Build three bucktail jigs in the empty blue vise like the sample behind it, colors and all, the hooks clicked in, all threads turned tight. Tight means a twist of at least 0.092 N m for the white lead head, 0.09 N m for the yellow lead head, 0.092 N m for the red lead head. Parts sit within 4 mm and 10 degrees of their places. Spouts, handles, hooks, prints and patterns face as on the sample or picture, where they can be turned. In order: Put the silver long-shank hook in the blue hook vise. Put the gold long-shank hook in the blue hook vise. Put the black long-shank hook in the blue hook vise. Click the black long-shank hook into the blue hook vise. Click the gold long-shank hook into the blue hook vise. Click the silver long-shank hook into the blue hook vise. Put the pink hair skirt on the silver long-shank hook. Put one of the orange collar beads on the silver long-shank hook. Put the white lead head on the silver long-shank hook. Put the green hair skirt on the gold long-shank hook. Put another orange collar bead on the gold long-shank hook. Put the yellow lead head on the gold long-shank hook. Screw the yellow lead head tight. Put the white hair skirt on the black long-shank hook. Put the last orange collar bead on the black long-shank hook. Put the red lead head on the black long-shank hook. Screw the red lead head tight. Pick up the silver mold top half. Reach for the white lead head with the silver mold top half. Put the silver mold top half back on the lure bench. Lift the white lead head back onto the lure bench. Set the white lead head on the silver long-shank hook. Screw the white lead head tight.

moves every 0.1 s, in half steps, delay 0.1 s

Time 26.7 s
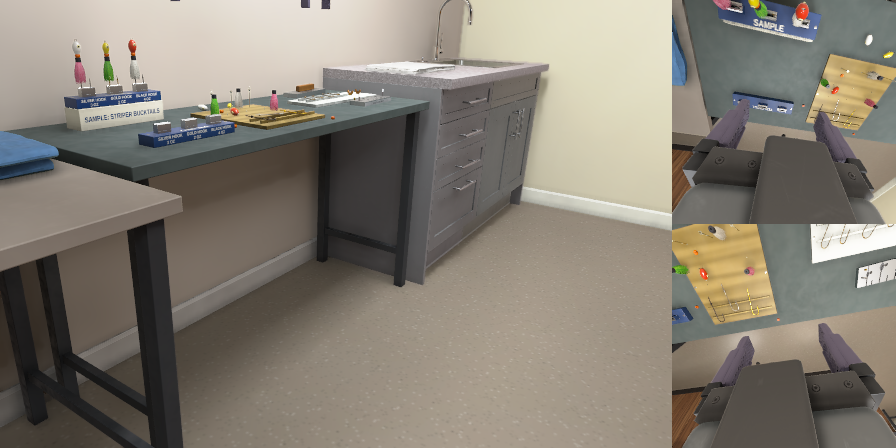C521 R485488689500600500557500583094e552395673 L388488615500600500557500582094e430449537

hold
R504504495502500501500 L503502495
R511512490503500504500 L507506486501500503500
R525526481504500506500 L517516468503500504500
R537538469507500512500 L527526448505498504500
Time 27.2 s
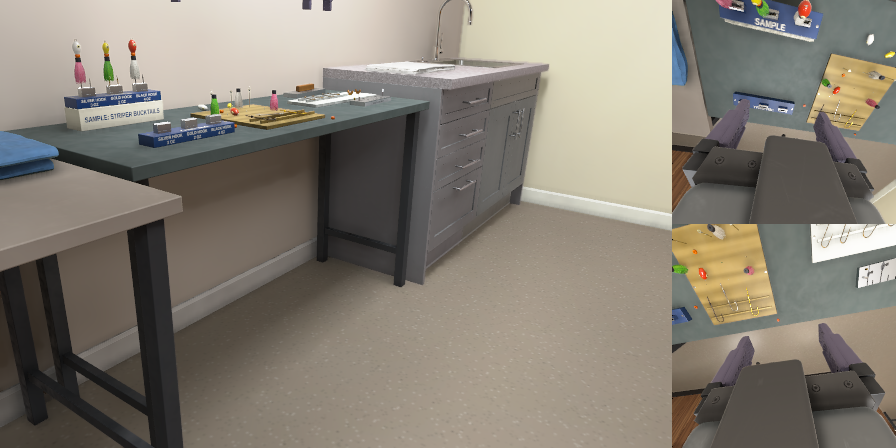C521 R487490687498600501556500583094e554395673 L389489612499600501557500582094e431450535

R549550457510500516500 L536532433504498506500
R556556451512500517500 L540536424503498508500
R557558449511500519500 L539538421505498509500
R560558449513500519500 L539540421505500509500
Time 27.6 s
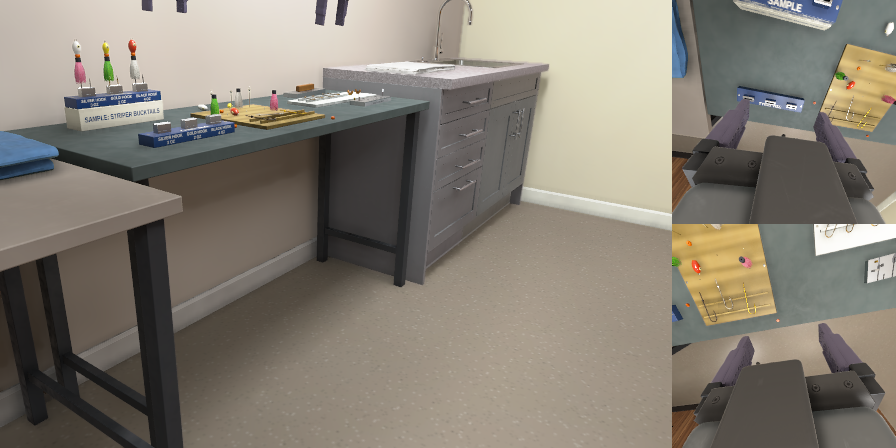C521 R498501678487599509557500582094e566391668 L397496597493600504555500583094e436460519

R558554452511500519500 L541542422505500509500
R551550458510500516500 L539544421506498507500
R540538468509500513500 L538544423506498507500
R526524477506500510500 L538544423505498509500
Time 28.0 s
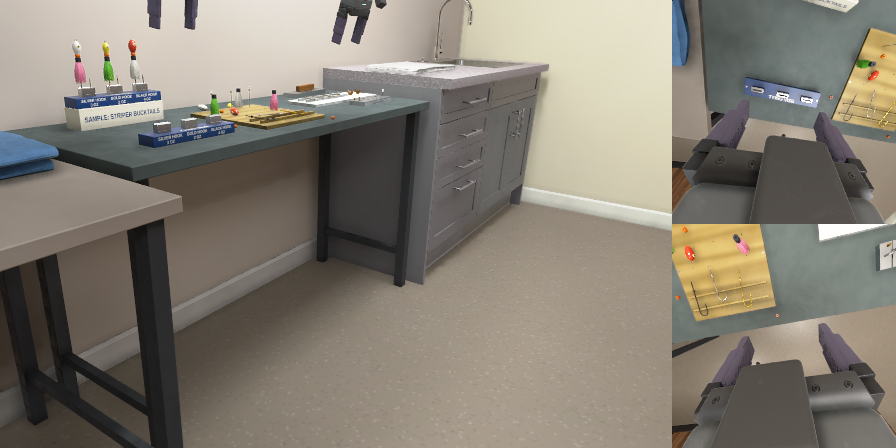C521 R510513668475595517557500582094e575387664 L406506580487599508555500584094e442466496

R514512489 L538546425505498509500
R504506495501500503500 L538548425505500509500
L539550428505500509500
L538552429507498508500
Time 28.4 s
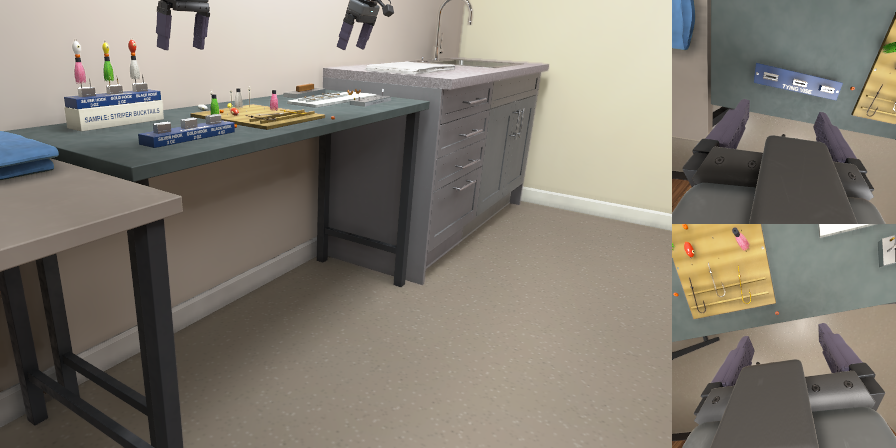C521 R512515666472594519557500582094e576387663 L415516563480597512554501584094e449466474

L535556430507498508500
L534560432505498509500
L527564442505498509500
L521564455506500507500
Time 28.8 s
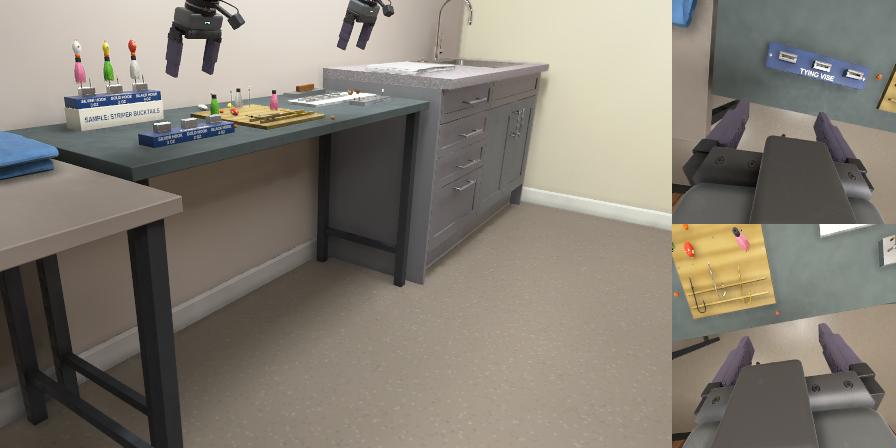C521 R512515665472594519557500582094e576387663 L422529548474595516553500585094e457461457

L516554470504500506500
L508536484
L501518494
L501508498502500501500
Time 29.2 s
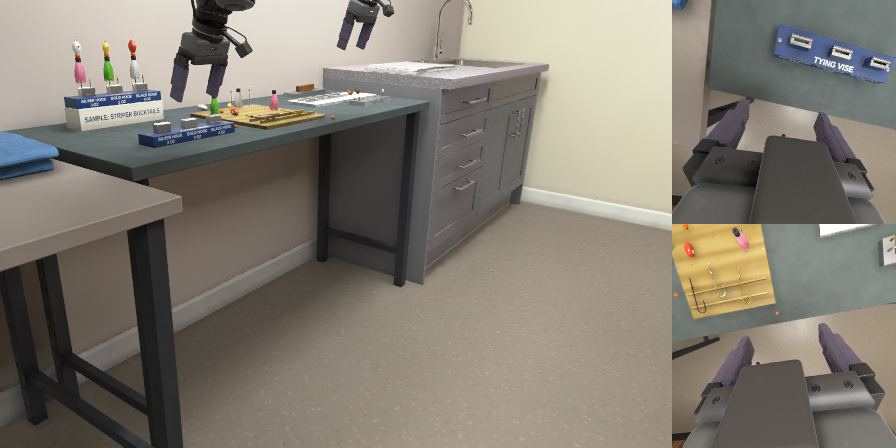C521 R512515666472594519557500582094e576387663 L425539543470594518553500585094e463458452

R500500500
hold
L500498500
hold
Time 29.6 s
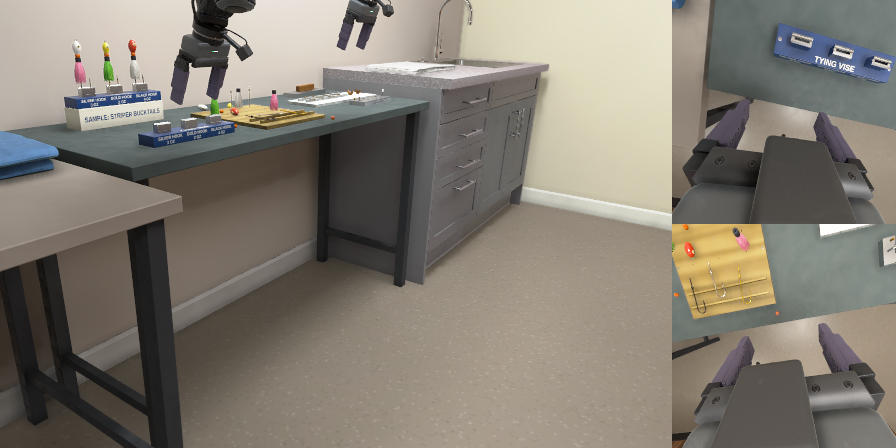C521 R512515666472594519557500582094e575387663 L425539542470593519553500585094e463458451

hold
L499500502e459498494
Le417492488
Le403486490
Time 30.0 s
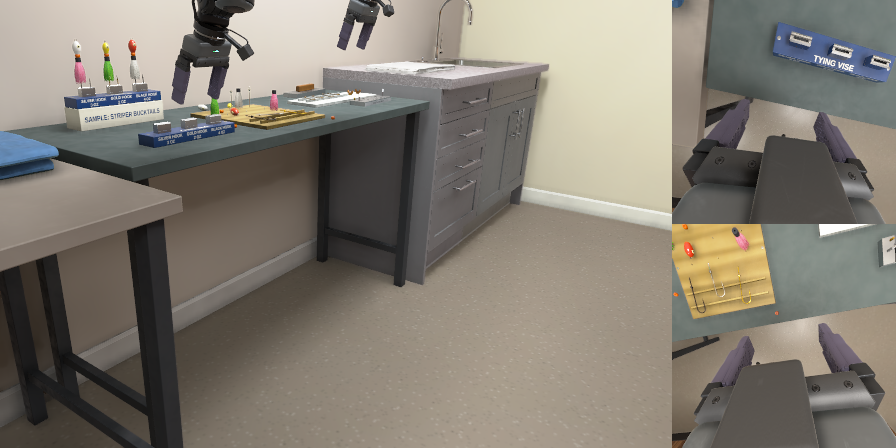C521 R512515666472594519557500582094e575387663 L425539543470593519553500585094e460458451

Le410484495
Le415482502
Le420480506
Le424480511
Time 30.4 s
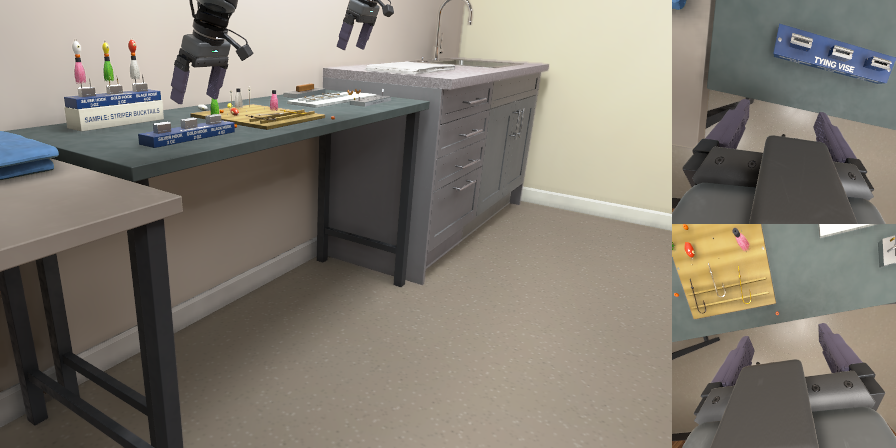C521 R512515666472594519557500582094e575387663 L425539543469593519552500585094e439454449

Le427480514
Le432478519
Le436478523
Le439478526
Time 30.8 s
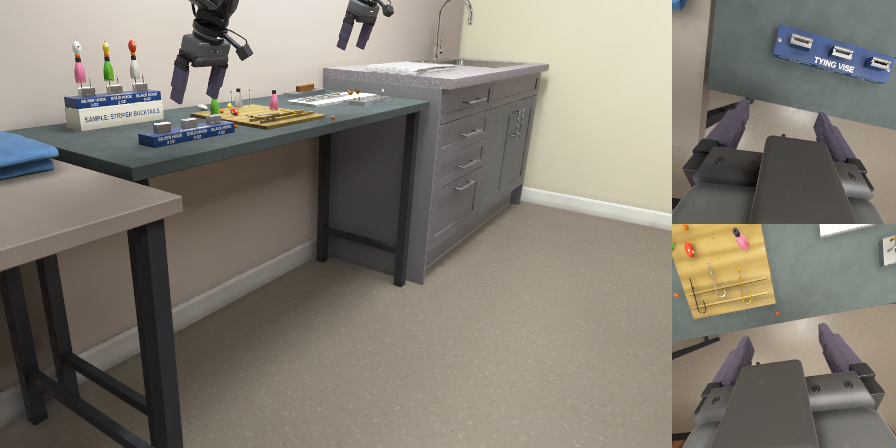C521 R512515666472594519557500582094e576387663 L425539543469593519553500585094e423450453

Le443478531
Le447476533
Le450476536
Le451476539
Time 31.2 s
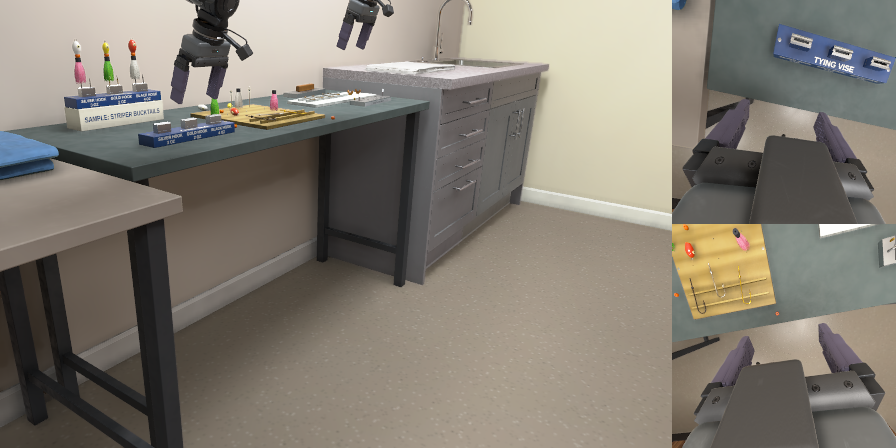C521 R512515666472594519557500582094e575387663 L425539543469593519553500585094e409444459

Le453476544
Le455476548
Le460476552
Le463476555
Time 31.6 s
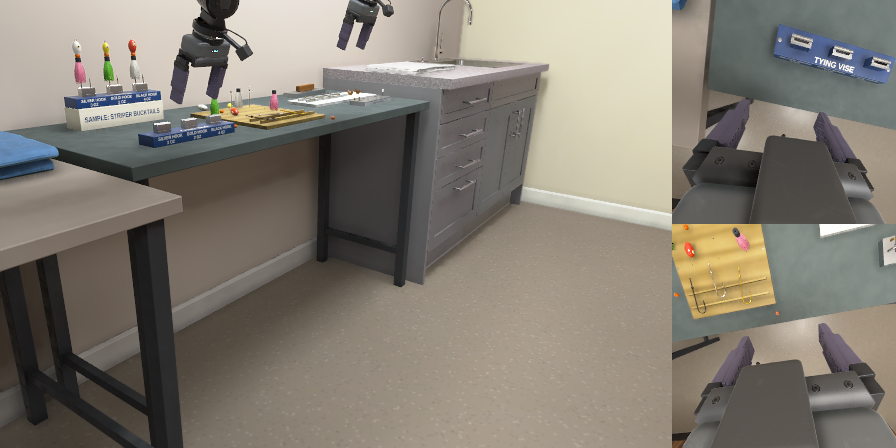C521 R512515666472594519557500582094e575387663 L425539543470593519553500585094e399439469

Le466474559
Le469474561
L501500498e482482542
Le495494515
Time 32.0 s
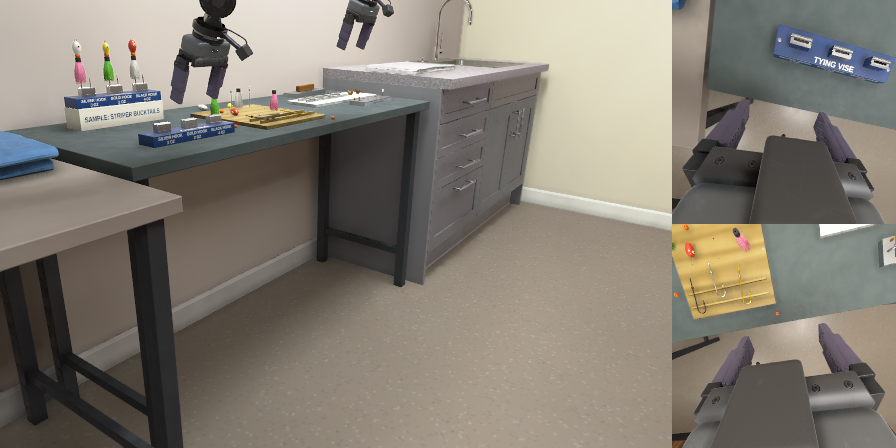C521 R512515666472594519557500582094e576387663 L425539543470593519553500585094e391433482

hold
hold
hold
B500499500
B503495500
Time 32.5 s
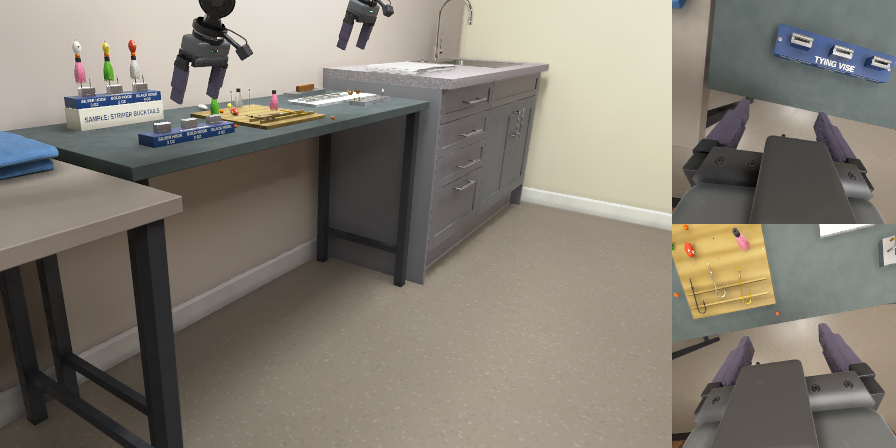C521 R512515666472594519557500582094e575387663 L425539542470593519553500585094e390432484

B507487499
B511479498
B515471498
B519464498
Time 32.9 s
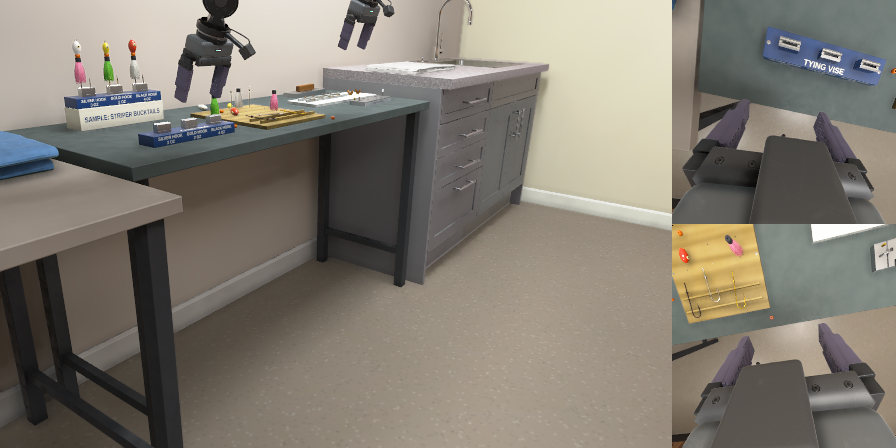C521 R514516673472594519557500582094e576387669 L426539550470593519553500585094e390432490

B522457497
B524451496
B526447496
B529444496
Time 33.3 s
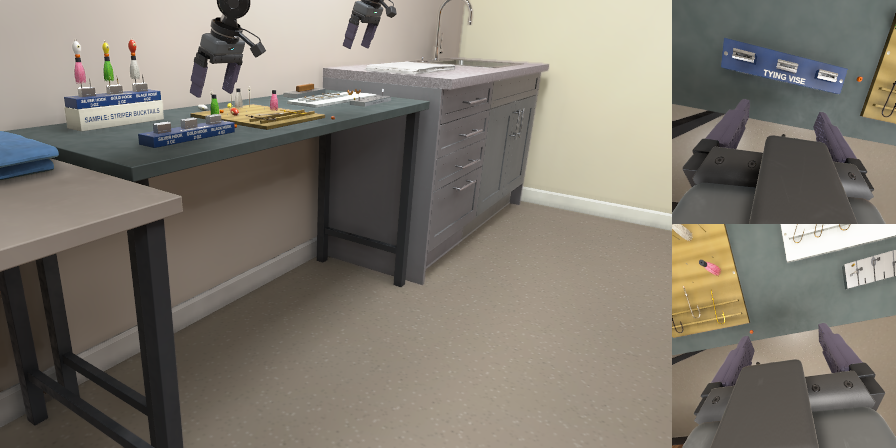C521 R518516695472594520558500581094e580387689 L429539573470593519554500584094e393432512

B531442496
B531439496
B531439496
B531440495
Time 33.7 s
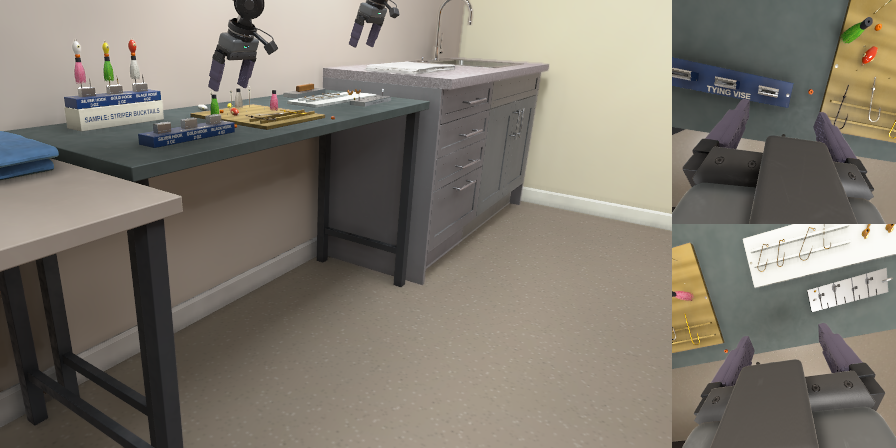C521 R524515724472594520559500581094e586387716 L434539603470593520555500584094e396432542

L498500499 B530442495
B528444496
B526448497
B524453497
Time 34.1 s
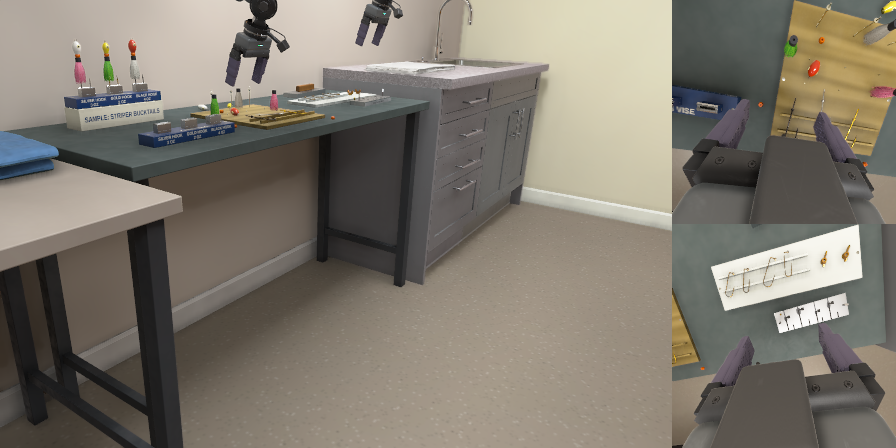C521 R530515752473594520560500580094e592387744 L438539632471593520556500583094e400432572

B521459497
B518466497
B514473498
B510480499
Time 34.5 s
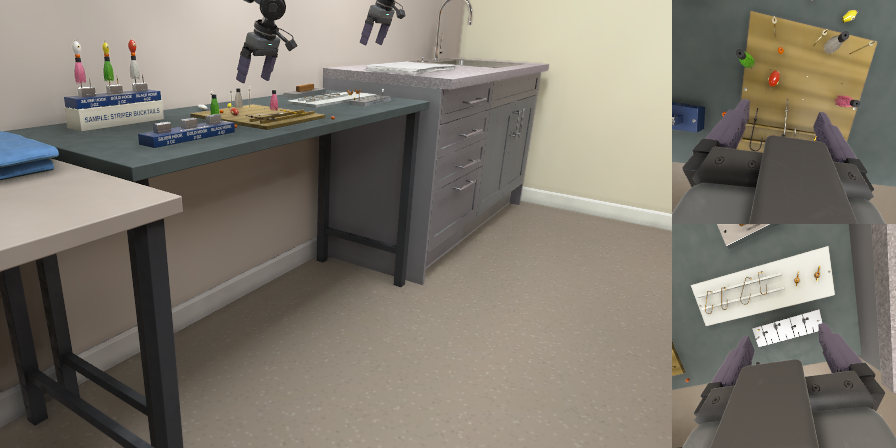C521 R534515771473594521561500579094e597387764 L442539653471593520557500582094e403432594

B506488499
hold
hold
hold
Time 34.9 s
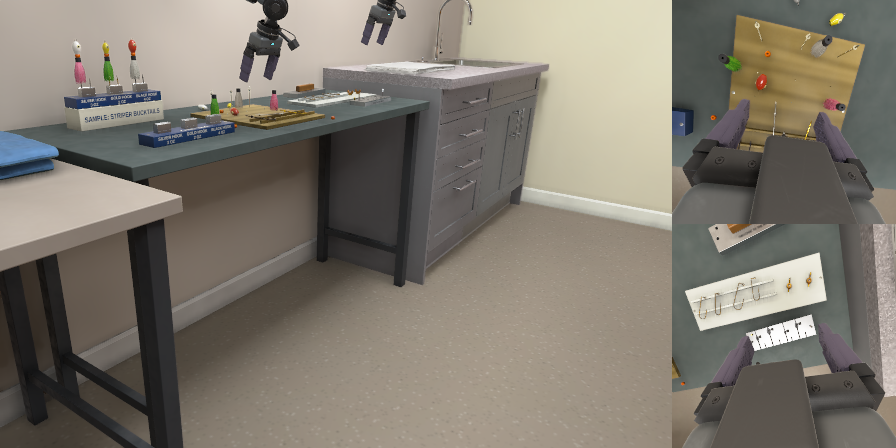C521 R535515776473594521561500579094e599387770 L442539657471593520557500582094e404432601

hold
hold
hold
L500502500497500497468
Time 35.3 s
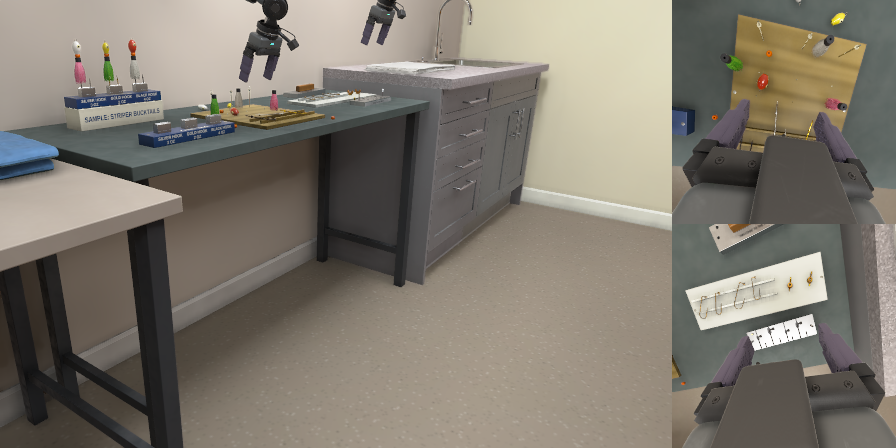C521 R535515776473594521561500579094e599387770 L442539657471593520557500582094e404432601

L501504498495500491500
L502508496492498484500
L502512494488498478500
L504514495484498472500
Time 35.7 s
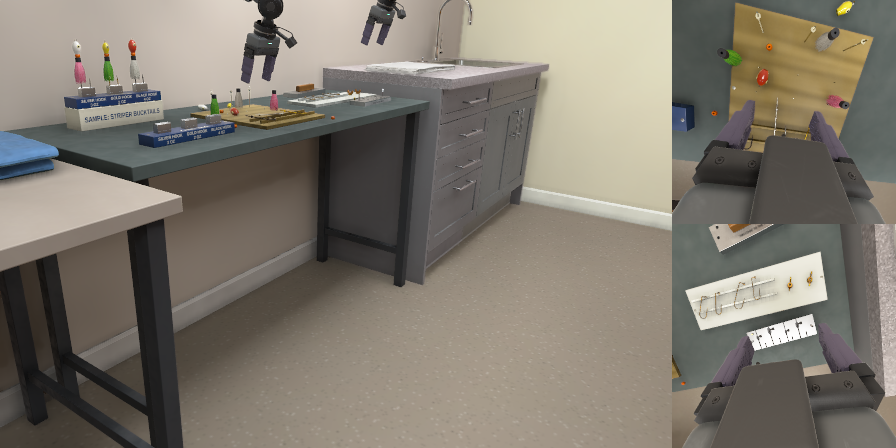C521 R535515776473594521561500579094e599387770 L443540656479597516556499583073e405433598

L504512495481498468500
L504512495481498468500e499500523
L505512493481498468500e496498531
L505510493480498470500
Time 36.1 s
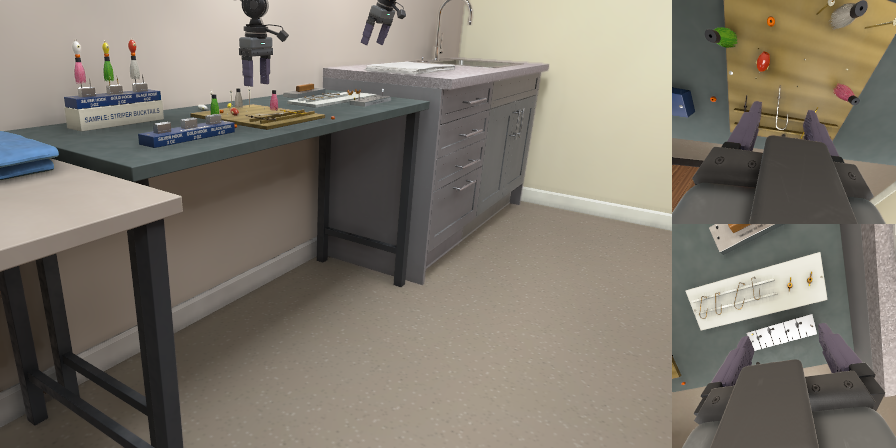C521 R535515776473594521561500579094e599387770 L444543655502600502555497584062e406434599

L505510493480498470500
L505510493481498468500
L504510495481498468500
L504510495480498470500
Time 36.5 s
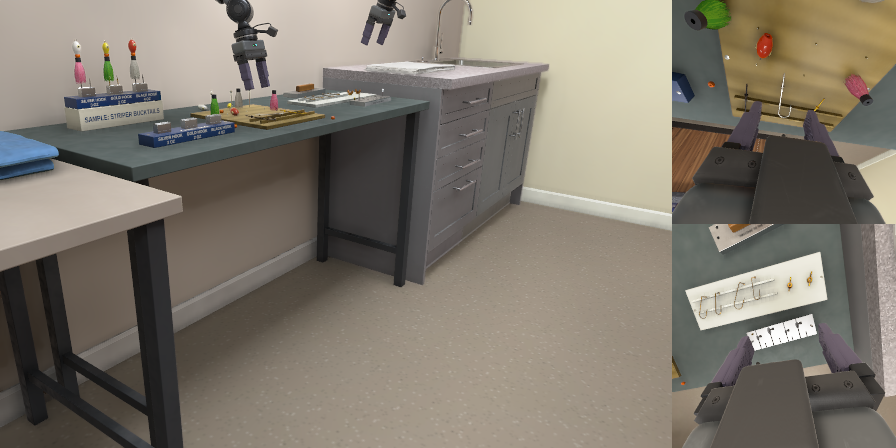C521 R535515776473594521561500579094e599387770 L445546654526596487553497585062e406435605

L507510494480500470500
L507508494478500469500
L507508494478498469500
L509508495481498473500e530508575
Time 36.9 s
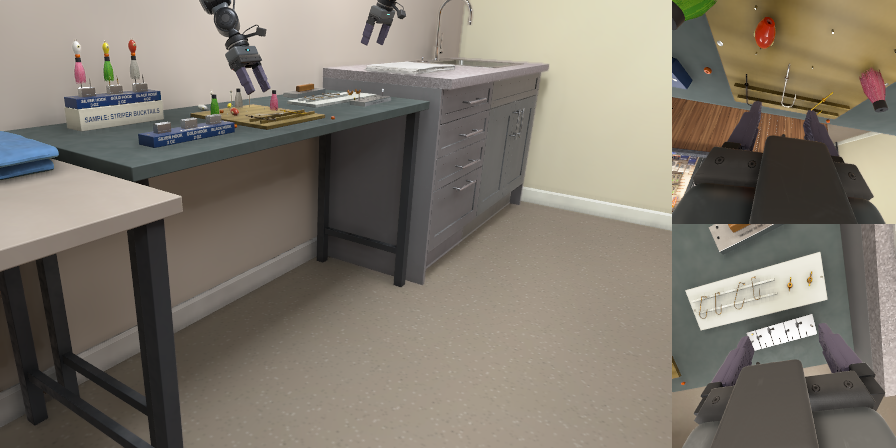C521 R535515776473594521561500579094e599387770 L446548653547584473552499586062e410438617

L508506492484500476500e532504576
L501502498488500482500e531504562
L500500500493498491500
L501500498497500497500
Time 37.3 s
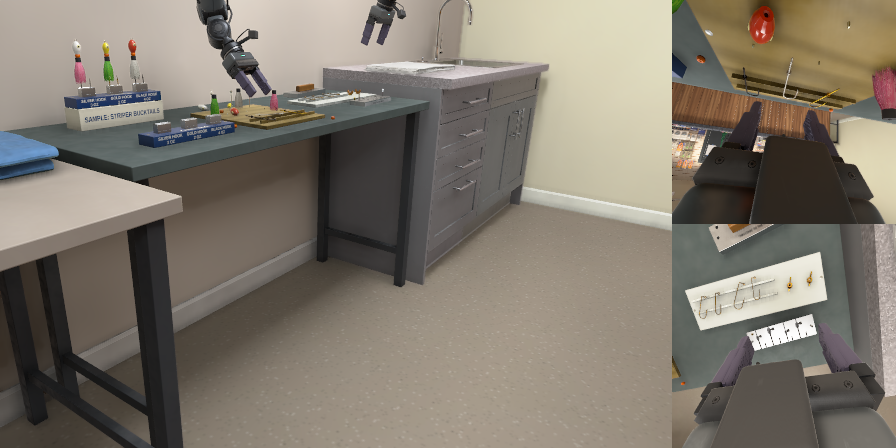C521 R535515776473594521561500579094e599387770 L447549652560572465551500586062e417440632

hold
L500502500
hold
hold
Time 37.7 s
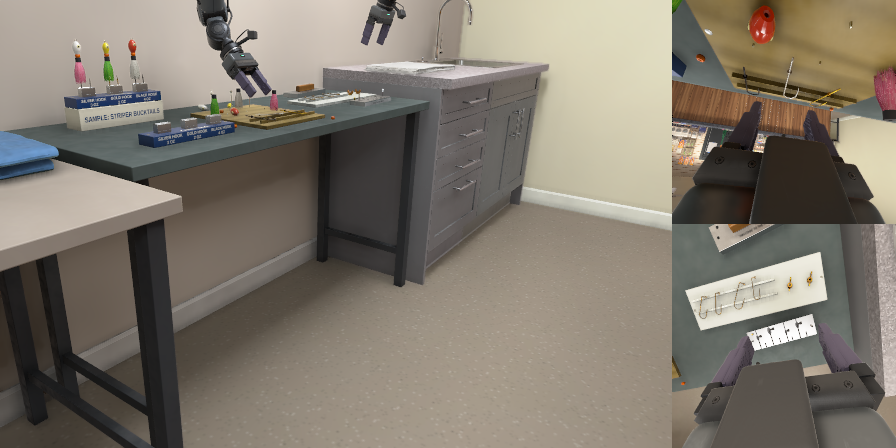C521 R535515776473594521561500579094e599387770 L447549652561571464551500586062e418441634

hold
L505506498500500500460
L509516493498500499460
L517526490498500499460
L522534489
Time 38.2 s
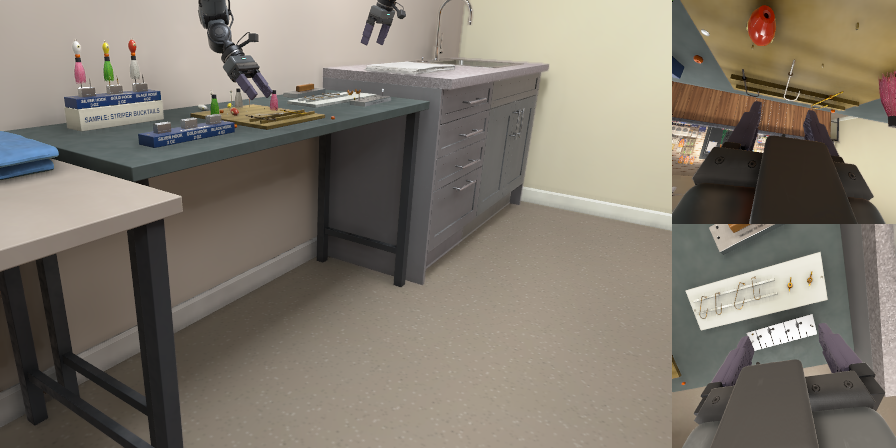C521 R535515776473594521561500579094e599387770 L449551651561571464551500586062e420442635

L521538487
L520536489500500500464
L515530491
L511524494
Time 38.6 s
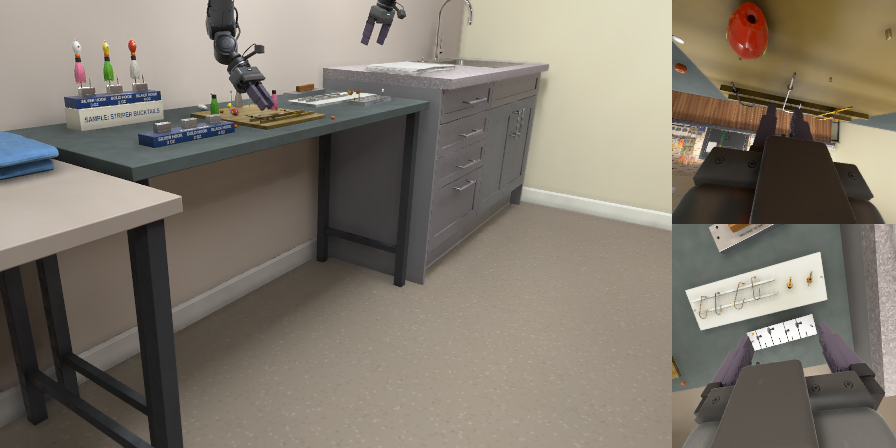C521 R535515776473594521561500579094e599387770 L453559648561570464551500586022e428447638

L509520495
L505516498
hold
hold
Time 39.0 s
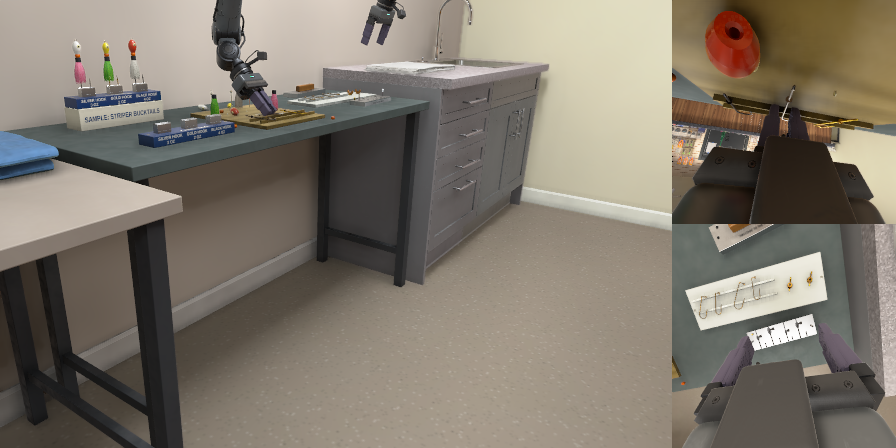C521 R535515776473594521561500579094e599387770 L455563647561570464551500586016e435449641

hold
L498500499500500500484
hold
hold
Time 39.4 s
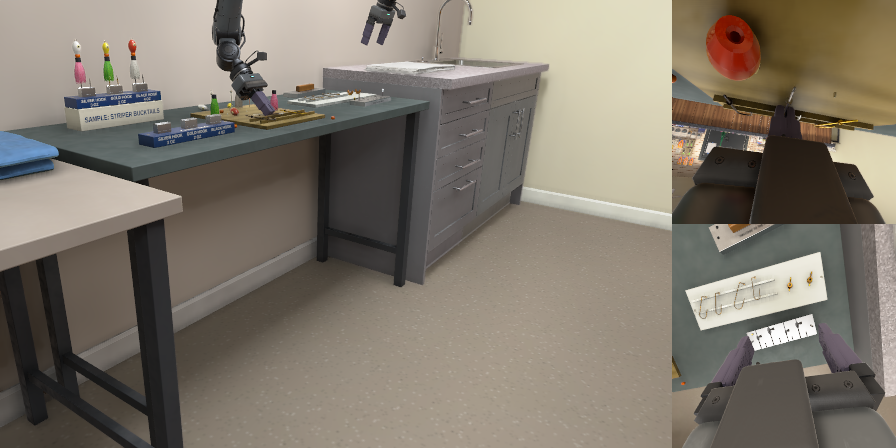C521 R535515776473594521561500579094e599387770 L455563647561570464551500586001e436450641

hold
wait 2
L502488501e466488484
L502476496e434476460
L491468485504500506500e416476425
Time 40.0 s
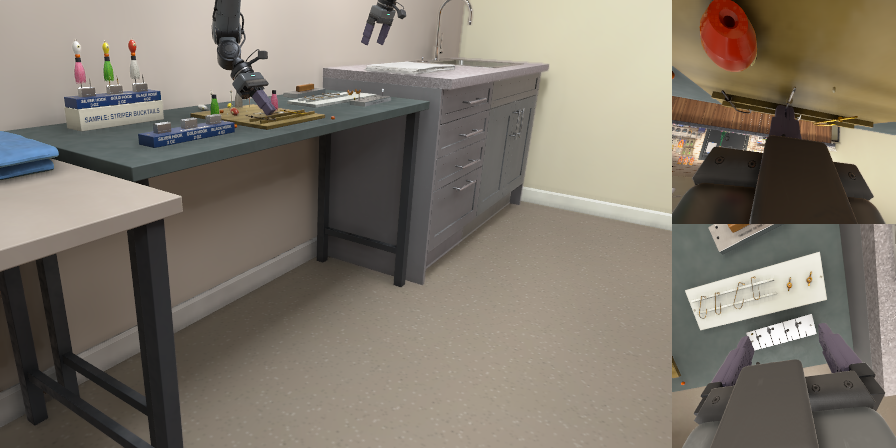C521 R536515776473594521561500579094e599387770 L455561647561570464551500586001e433449640

L485466479510500513500e414478398
L476466469514502519500
L469472455519502523500
L463476442522500526500
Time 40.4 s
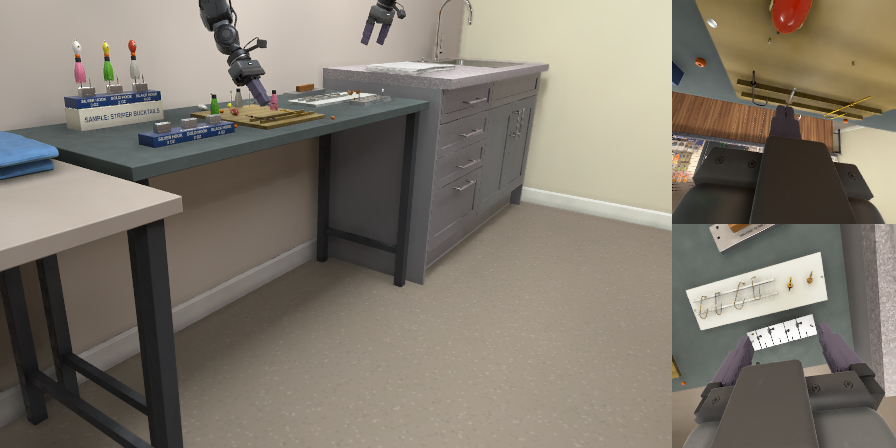C521 R535515776473594521561500579094e599387770 L451554641552580469552499585001e415443620

L460480434521500528500
L463482433520500530500
L462484435523502529500
L461486432523502529500
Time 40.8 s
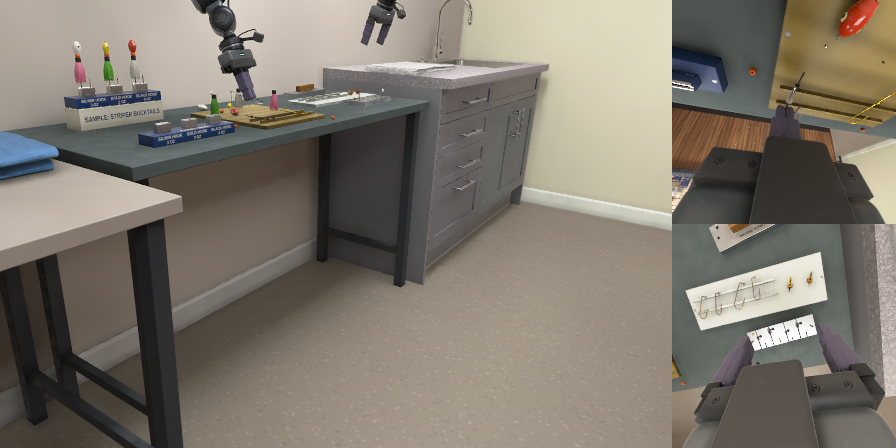C521 R535515776473594521561500579094e599387770 L442550627532593483552497585001e406433592

L459486431522500531500e502444395
L458486433520500530500
L456486434520502530500
L458488433522502531500
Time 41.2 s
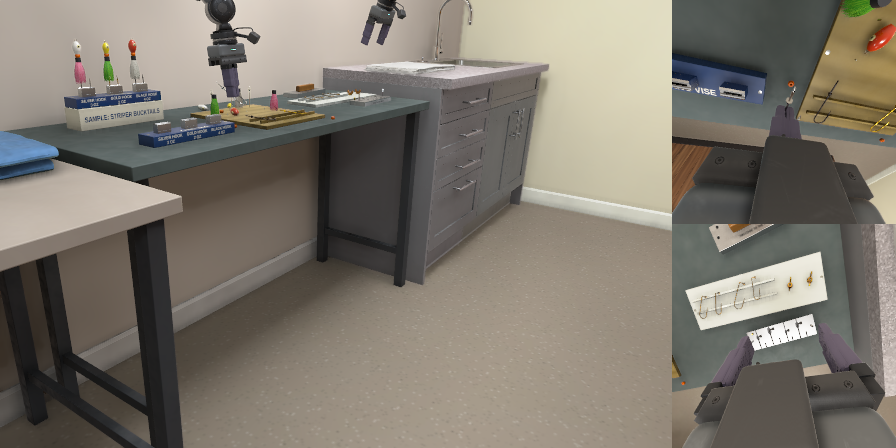C521 R535515776473594521561500579094e599387770 L432546612510599498554496584001e406421569

L459488431522500531500
L457490431522500531500
L456490432521502533500
L455490432519502532500
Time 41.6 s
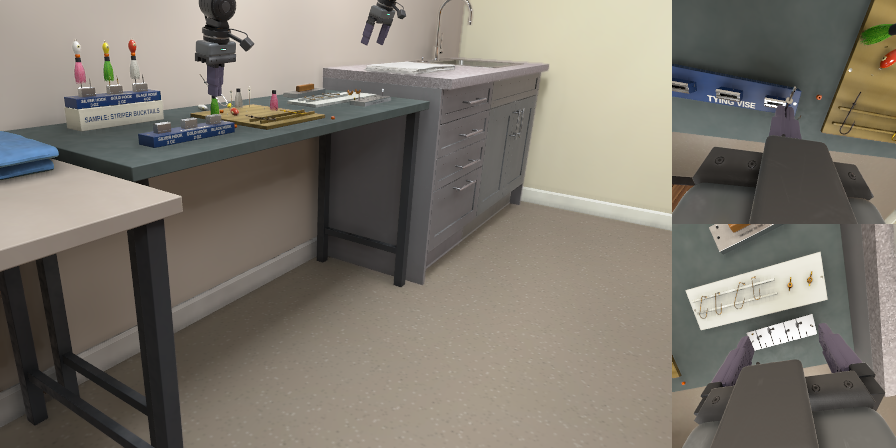C521 R535515776473594521561500579094e599387770 L423544597487598514555495583001e413411551

L455490432519502532500
L455490432521502533500
L457490431521500533500e516518493
L457492431521500533500e514532502
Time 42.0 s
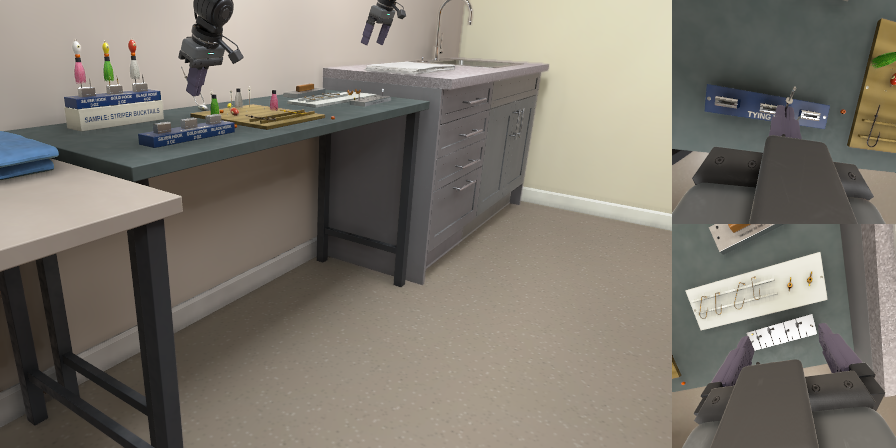C521 R535515776473594521561500579094e599387770 L413541582464589528557497582001e418408544

L456494434520502534500e519548506
L459498436519502534500e527562509
L463502437519502532500
L469508448517500527500
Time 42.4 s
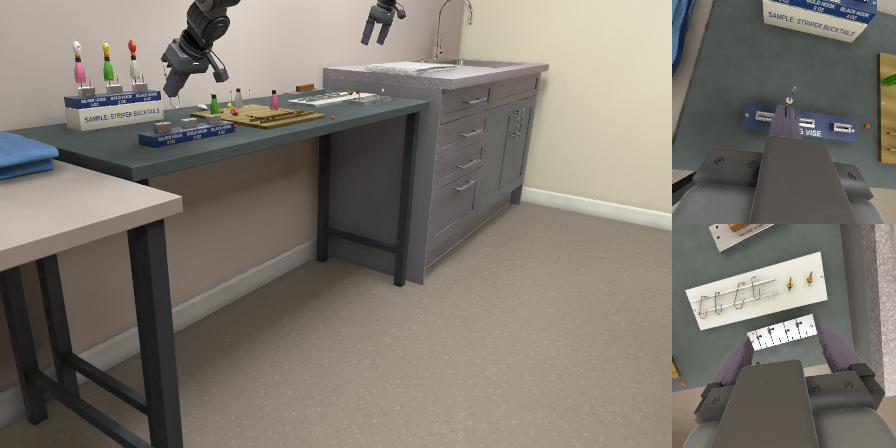C521 R535515776473594521561500579094e599387770 L403540566444573540558500582001e422416545

L480516466512500518500e550564505
L487520484508500512500
L496522494
L500518500
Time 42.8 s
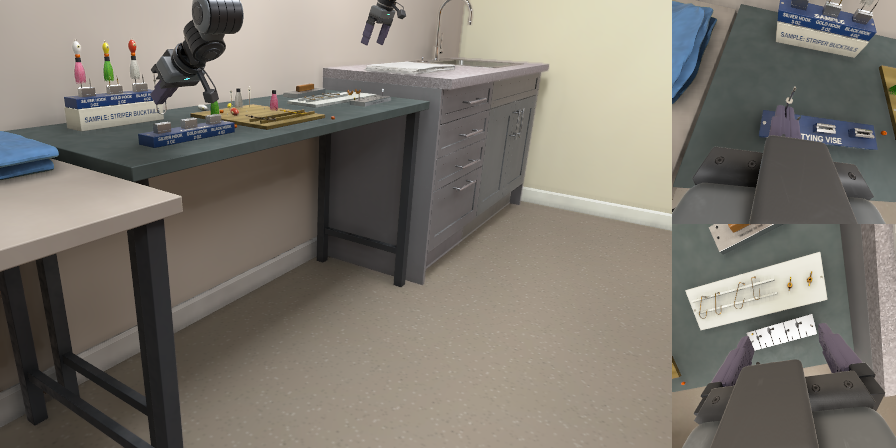C521 R535515776473594521561500579094e599387770 L399543560436562546559500581001e432430546

L500510500
hold
hold
hold
hold
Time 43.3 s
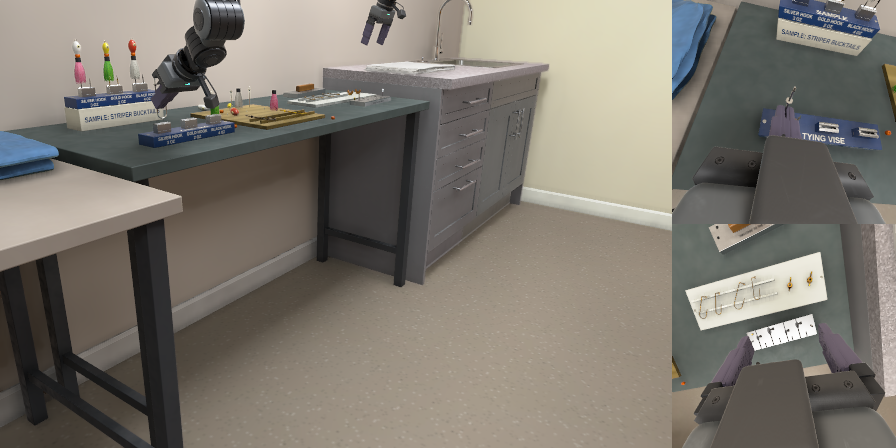C521 R535515776473594521561500579094e599387770 L399545560436562546558500581001e434433547

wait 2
L497506501499498502500
L496512500
L499514502
L500512500
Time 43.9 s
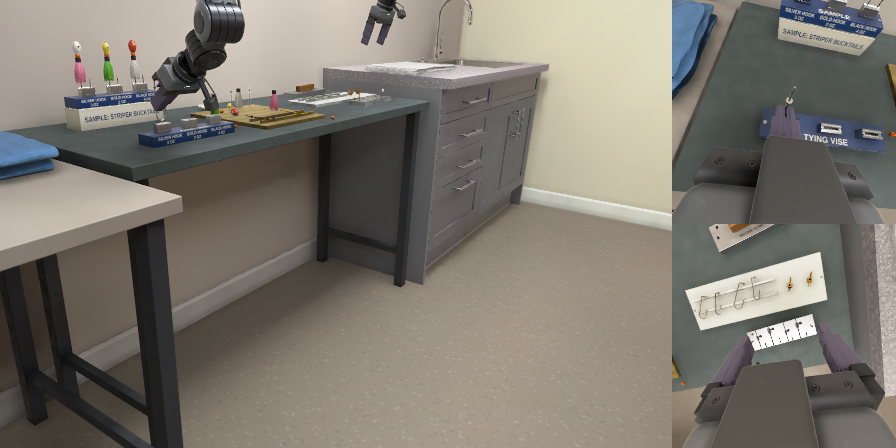C521 R535515776473594521561500579094e599387770 L399546560435561545558501582001e435434548

L498512499
L497510501
L499506502
hold
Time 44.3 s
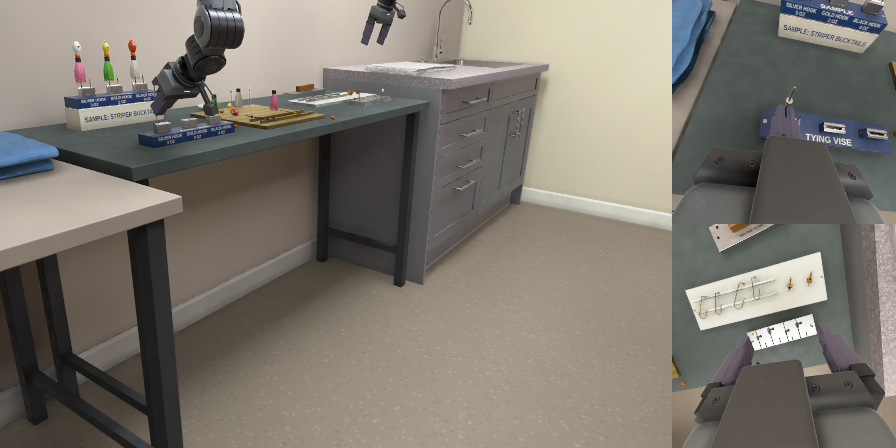C521 R535515776473594521561500579094e599387770 L399549560435561545558501582001e437437549

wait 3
L500506500
L500514500
L500516500
L500514500
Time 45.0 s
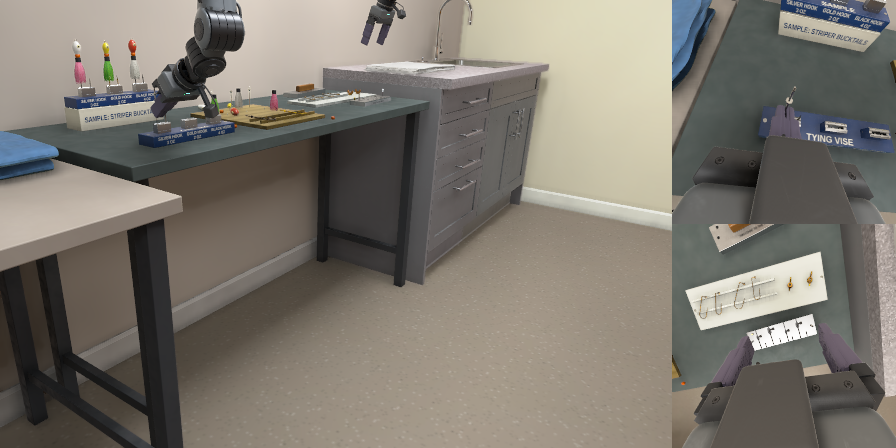C521 R535515776473594521561500579094e599387770 L398550560435561545558501582001e438438550

L500510500
hold
hold
L502504501
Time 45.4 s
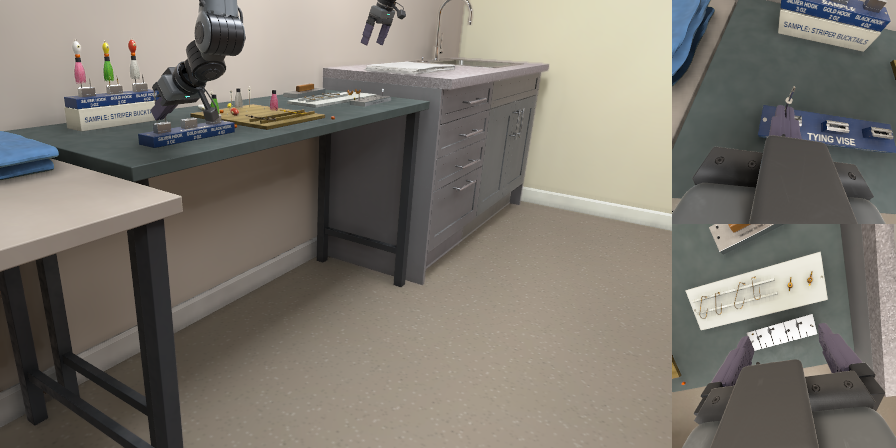C521 R535516776473594521561500579094e599387770 L398551560435560546558500582001e440440551

L502498501
hold
hold
hold
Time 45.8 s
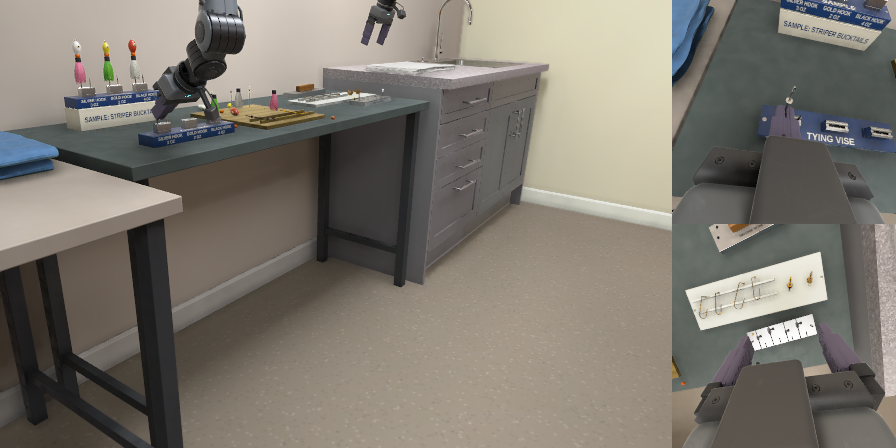C521 R535515776473594521561500579094e599387770 L399551560435561545557501582001e439439550

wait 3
L499500497
hold
hold
L500504500
L500508500
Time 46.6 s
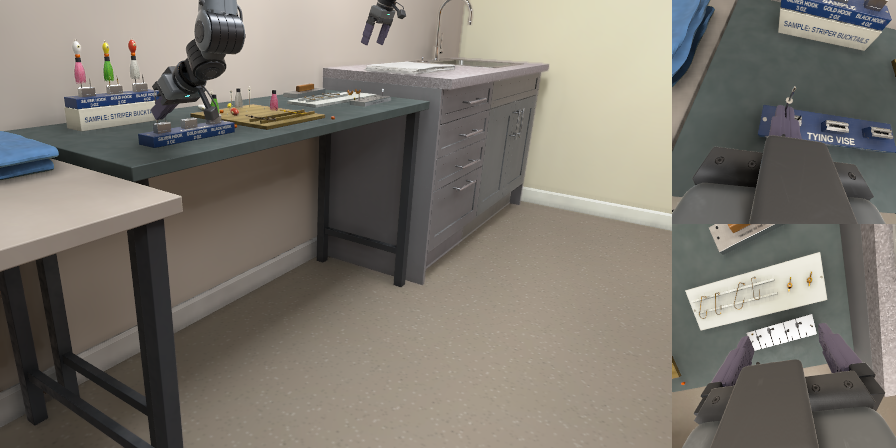C521 R535515776473594521561500579094e599387770 L399551560435561545558501582001e439439550

L501510498
L500514500
hold
L500516500
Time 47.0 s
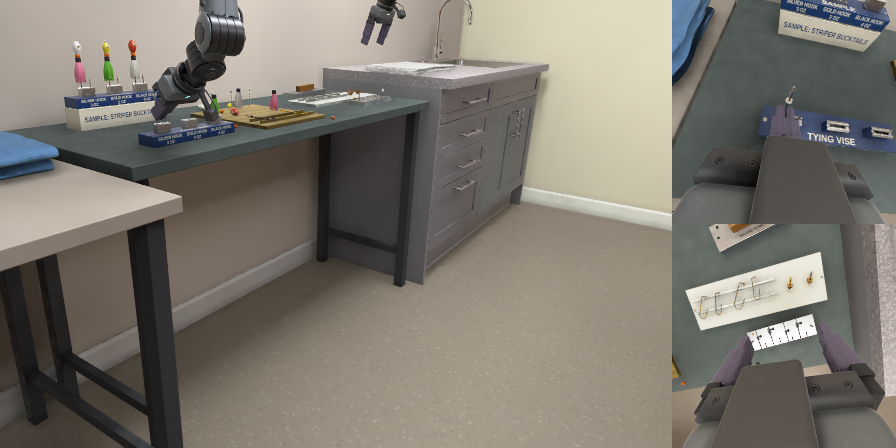C521 R535515776473594521561500579094e599387770 L398551559435560546558500582001e441440551

hold
hold
L500512500
L500508500
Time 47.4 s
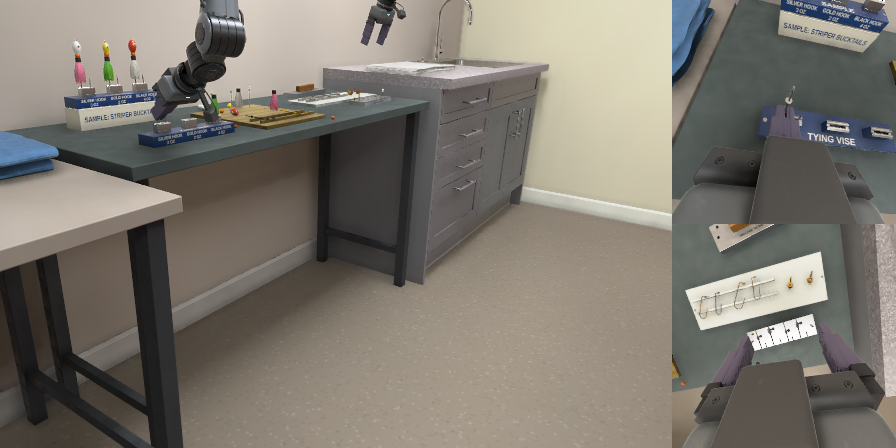C521 R535516776473594521561500579094e599387770 L398551559435560546558500582001e441441551

L500502500
L500500500
L500498500
hold
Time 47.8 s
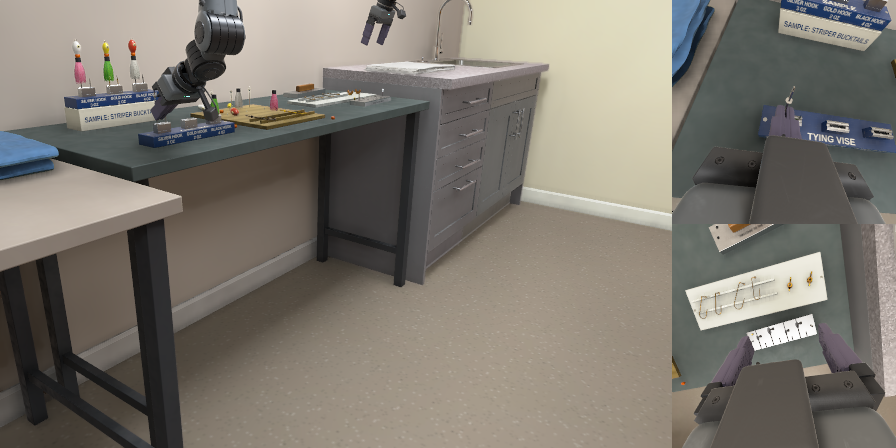C521 R535515776473594521561500579094e599387770 L398551560435561545558501582001e440440550

hold
hold
L501506498
L501512498
